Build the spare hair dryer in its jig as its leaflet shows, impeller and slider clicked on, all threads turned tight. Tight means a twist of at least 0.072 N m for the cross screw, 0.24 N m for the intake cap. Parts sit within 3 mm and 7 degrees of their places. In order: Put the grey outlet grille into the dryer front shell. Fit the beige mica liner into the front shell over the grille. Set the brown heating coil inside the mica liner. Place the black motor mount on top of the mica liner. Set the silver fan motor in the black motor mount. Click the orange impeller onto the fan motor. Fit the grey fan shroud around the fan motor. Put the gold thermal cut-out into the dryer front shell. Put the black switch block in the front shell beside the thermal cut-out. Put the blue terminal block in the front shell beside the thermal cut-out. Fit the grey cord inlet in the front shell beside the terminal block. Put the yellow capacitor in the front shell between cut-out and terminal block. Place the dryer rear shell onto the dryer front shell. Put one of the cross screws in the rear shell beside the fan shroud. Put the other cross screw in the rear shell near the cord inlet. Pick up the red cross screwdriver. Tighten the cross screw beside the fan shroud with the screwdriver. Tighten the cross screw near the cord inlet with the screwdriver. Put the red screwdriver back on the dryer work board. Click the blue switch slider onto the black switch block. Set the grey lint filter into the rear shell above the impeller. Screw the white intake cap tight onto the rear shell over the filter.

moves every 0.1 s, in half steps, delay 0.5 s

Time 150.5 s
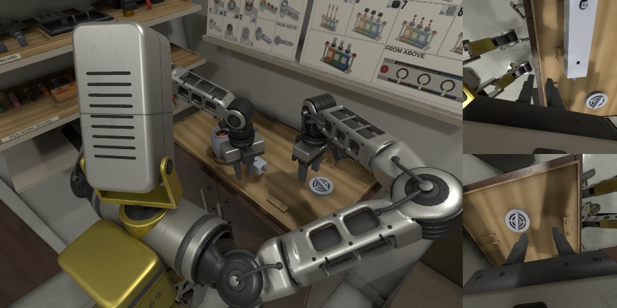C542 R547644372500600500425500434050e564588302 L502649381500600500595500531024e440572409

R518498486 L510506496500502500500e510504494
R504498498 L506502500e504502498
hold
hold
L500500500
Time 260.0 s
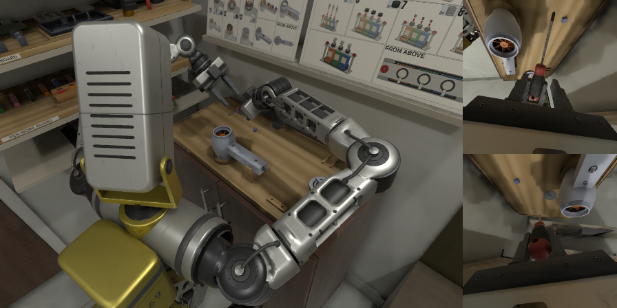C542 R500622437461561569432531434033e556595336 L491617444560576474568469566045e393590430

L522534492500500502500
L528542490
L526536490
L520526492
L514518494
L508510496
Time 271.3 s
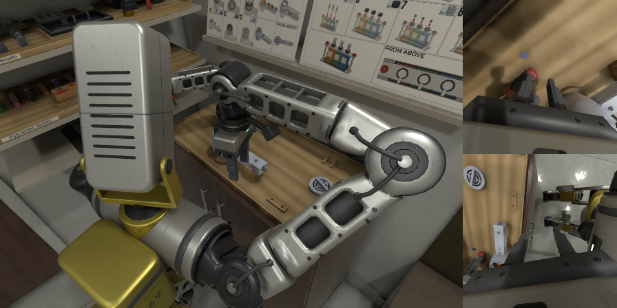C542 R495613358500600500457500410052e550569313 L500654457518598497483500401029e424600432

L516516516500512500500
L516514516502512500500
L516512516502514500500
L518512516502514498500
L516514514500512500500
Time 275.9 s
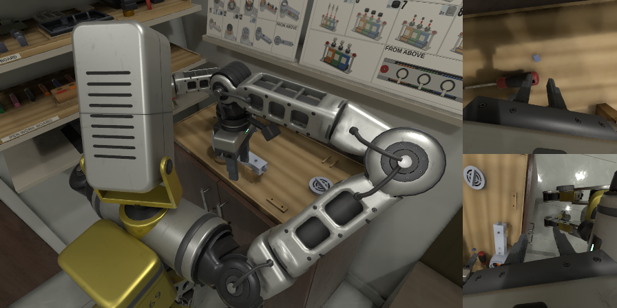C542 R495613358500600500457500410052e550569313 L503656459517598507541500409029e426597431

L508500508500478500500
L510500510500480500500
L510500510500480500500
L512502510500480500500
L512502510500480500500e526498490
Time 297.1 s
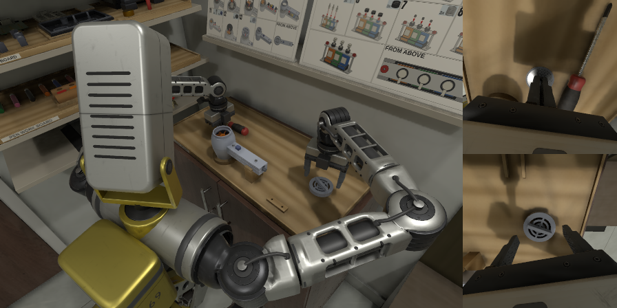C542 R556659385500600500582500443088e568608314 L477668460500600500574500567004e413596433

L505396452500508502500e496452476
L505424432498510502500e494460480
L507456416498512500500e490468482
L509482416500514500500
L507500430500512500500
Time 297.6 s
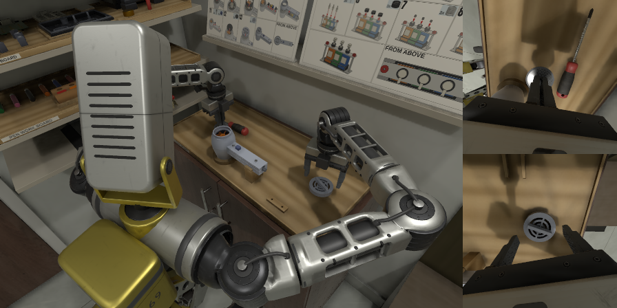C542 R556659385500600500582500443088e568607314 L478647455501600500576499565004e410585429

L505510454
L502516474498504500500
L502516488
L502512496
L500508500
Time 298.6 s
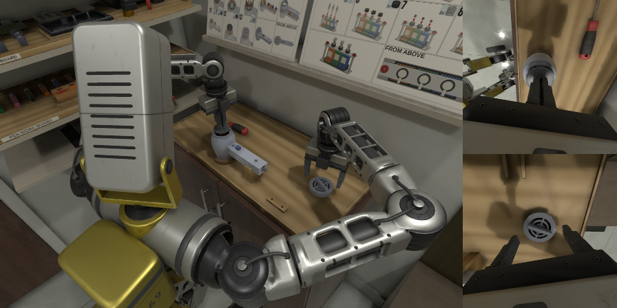C542 R556659385500600500582500443088e568608314 L481636431500600500584500554004e409578425

L498502502
L496506504
L496508504
L500508502
L500506500
hold
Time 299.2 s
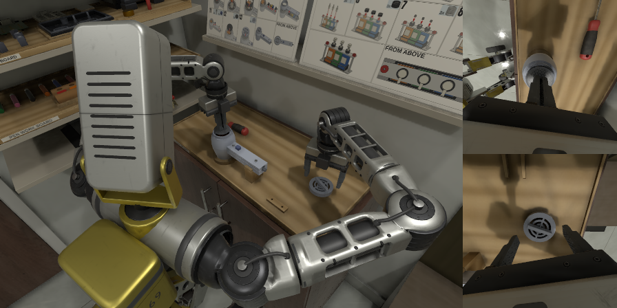C542 R556659385500600500582500443088e568608314 L480637431500600500584500554004e409578425

hold
L498500502502500502500
L496498506506500504500
hold
L502502502
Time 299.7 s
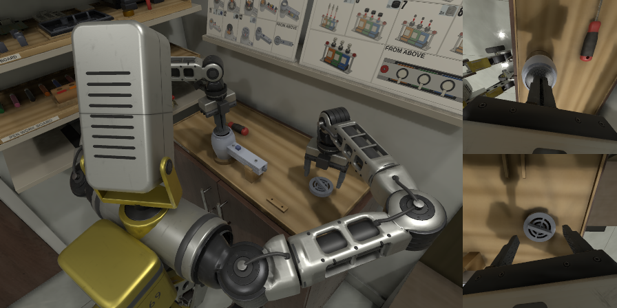C542 R556659385500600500582500443088e568608314 L480638431500600500584500554004e408579426

hold
L500502502
L498502500
L496502500
L498502498
L500504498
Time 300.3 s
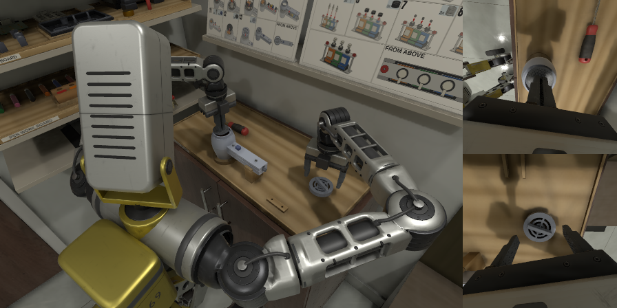C542 R556659385500600500582500443088e568608314 L480638432498600503584500554004e409578425

hold
L502504498
hold
L500504500
hold
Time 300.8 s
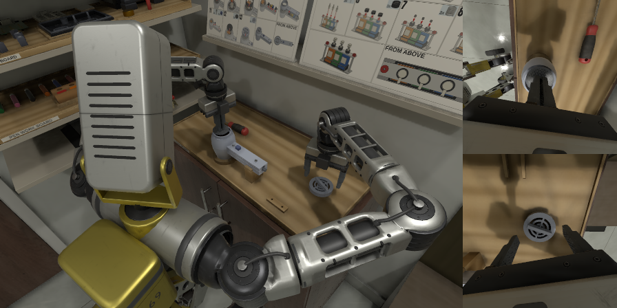C542 R556659385500600500582500443088e568608314 L479638432498600503584500554004e409579425

hold
L498502504504500502500
L496498504506500504500
L498500504
L500502502
L500504502
hold
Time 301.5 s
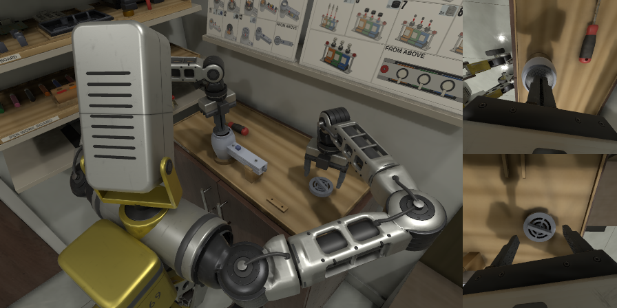C542 R556659385500600500582500443088e568608314 L479638432498600503584500554004e409578425

L498504502
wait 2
L496504500
hold
L498504498
L500506498
hold
L502506498
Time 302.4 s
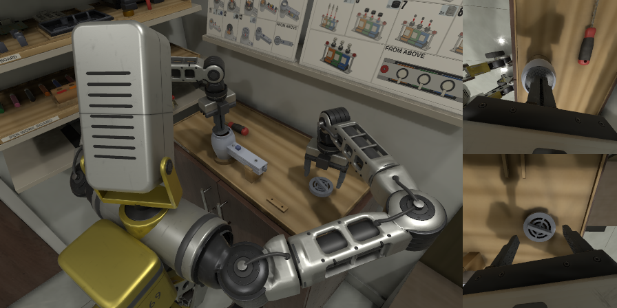C542 R556659385500600500582500443088e568608314 L479638433497600505584500554004e409578425

hold
L500506500
hold
hold
L496504504500500500500e498494498
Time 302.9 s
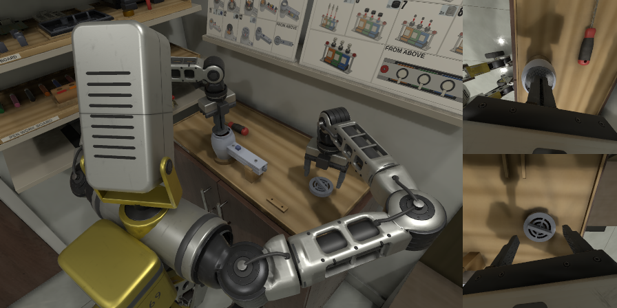C542 R556659385500600500582500443088e568608314 L479638433497600506584500554004e409578425

L494502506502500500500
L496502506
L500504506
hold
L500506504
L498506504
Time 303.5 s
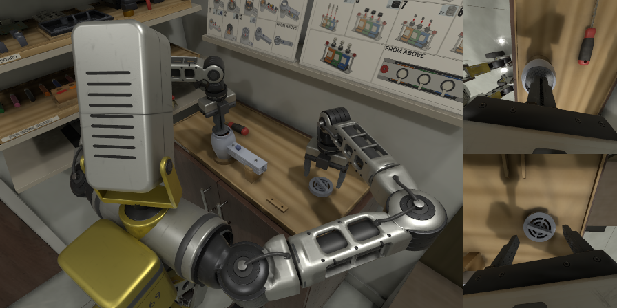C542 R556659385500600500582500443088e568607314 L478638433496600506584500554004e409577425

hold
L496506504
L496506502
hold
L496506500
L496506498500500502500
hold
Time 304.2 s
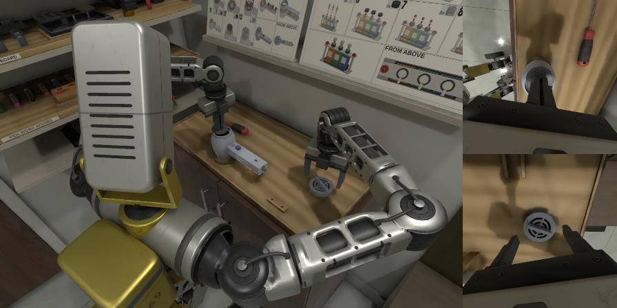C542 R556659385500600500582500443088e568607314 L478638434497600506584499554004e408577425

L498508498
L500508498
hold
L502508498
L502508500
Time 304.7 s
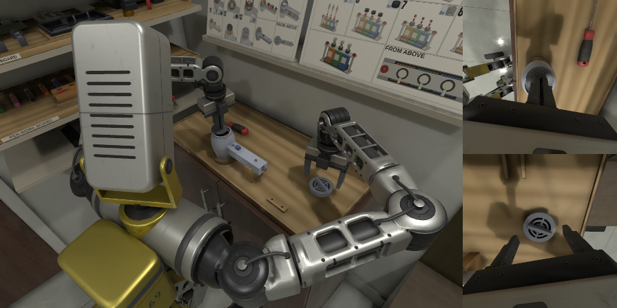C542 R556659385500600500582500443088e568607314 L478638433497600507584499554004e408577425

L502508500
hold
L500510500
L498510500
hold
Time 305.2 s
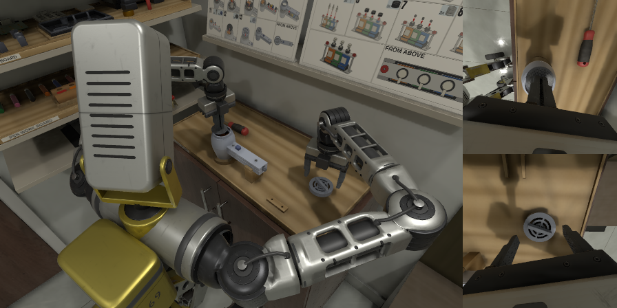C542 R556659385500600500582500443088e568607314 L478638433496600507584500554004e409577425

hold
L502506500
L506502500
hold
L506506500
L502506500
hold
L500506500
L498506500
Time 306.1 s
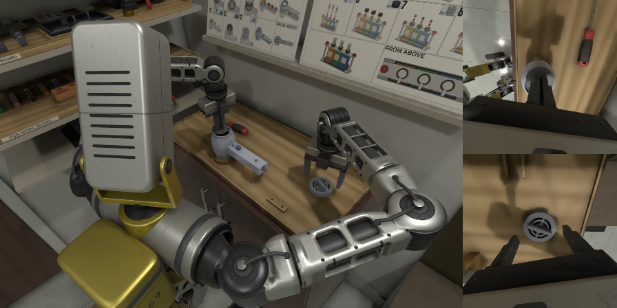C542 R556659385500600500582500443088e568607314 L479638434496600507584500554004e409577425

hold
L498506498
L500508498
hold
L502508498
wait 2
L500510500
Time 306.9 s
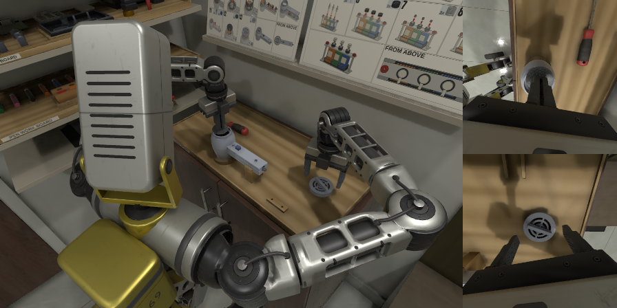C542 R556659385500600500582500443088e568607314 L479638433496600507584499554004e409577425

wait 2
L498506502
L496502502
hold
L498504504
L500506504
hold
L498506502
L496506502
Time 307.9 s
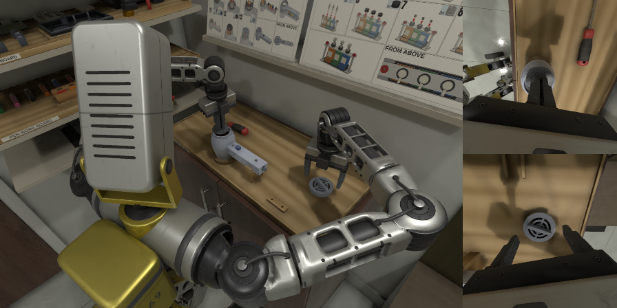C542 R556659385500600500582500443088e568607314 L479638434496600507584500554004e409577425

hold
L496508500
L498508500
hold
L500508500
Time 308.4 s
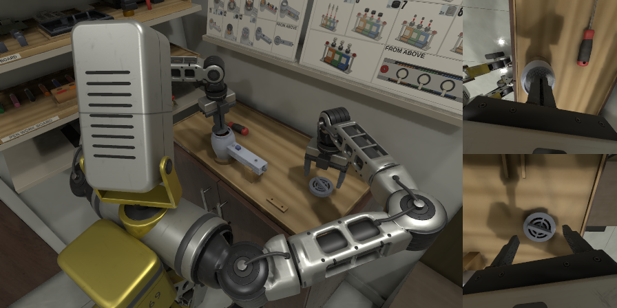C542 R556659385500600500582500443088e568607314 L479638434496600506584500554004e409578425

hold
hold
L498510502
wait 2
L498506498
L496502496
L498504496
hold
L500506500
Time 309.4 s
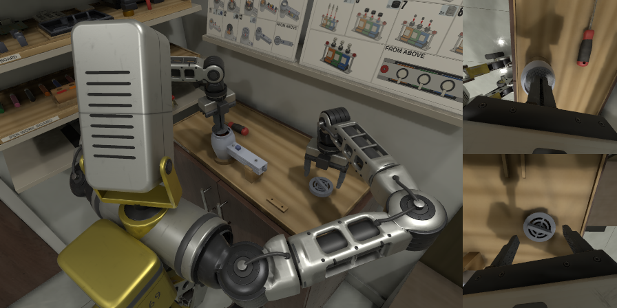C542 R556659385500600500582500443088e568607314 L479638434496600507584500554004e409578425

hold
L498506500
L496506498
hold
hold
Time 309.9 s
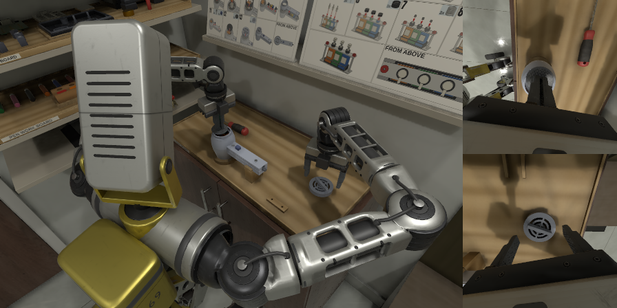C542 R556659385500600500582500443088e568607314 L478638433496600507584500554004e409577425

L498508496
L500508496
hold
L502508498
L500508500
hold
L498510500
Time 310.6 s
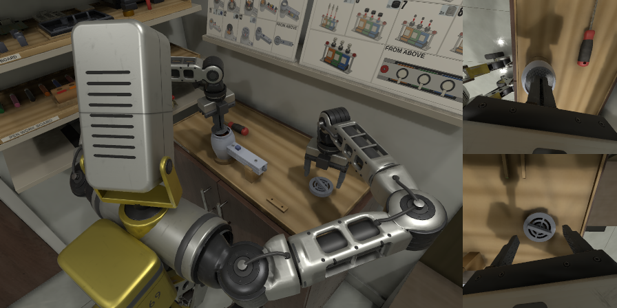C542 R556659385500600500582500443088e568607314 L478638433496600507584499554004e408577425

hold
hold
L502506498
L504502498
hold
L504504498
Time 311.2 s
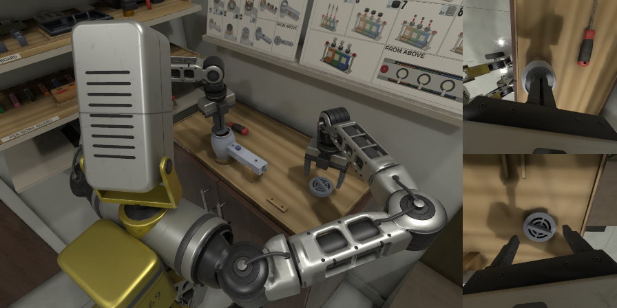C542 R556659385500600500582500443088e568607314 L478638433496600507584500554004e409578425

L502506500
L500506500
L498506500
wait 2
L498506498
hold
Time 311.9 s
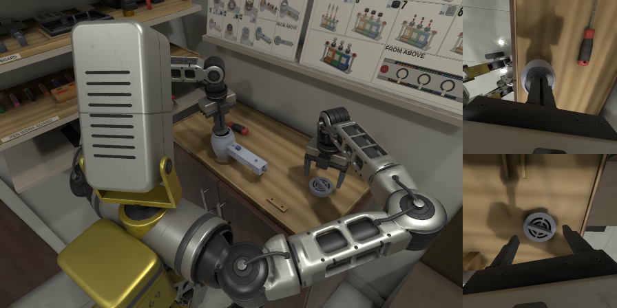C542 R556659385500600500582500443088e568607314 L479638433496600507584499554004e409578425

L500508496
hold
L502508498
L500508500
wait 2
L500502500
L500498498
L506496490498500498500
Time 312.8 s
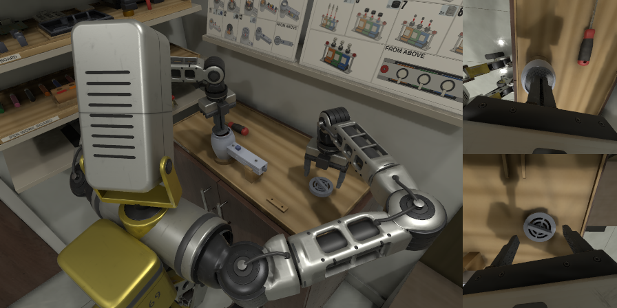C542 R556659385500600500582500443088e568607314 L479638433496600507584500554004e409578425

L510498484496500498500
L508504488e506496496
L504508496
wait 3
L500506500
L500512500
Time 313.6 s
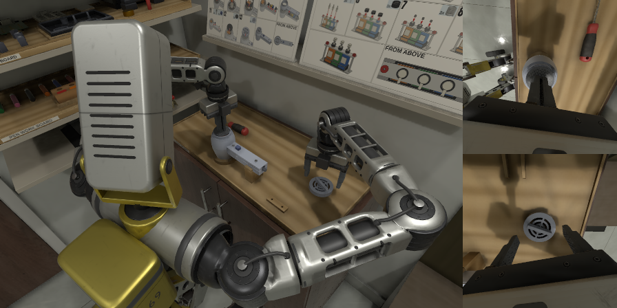C542 R556659385500600500582500443088e568608314 L480639430497600505584500554004e410577424

L500512500
hold
L500504502
hold
hold
L500500500
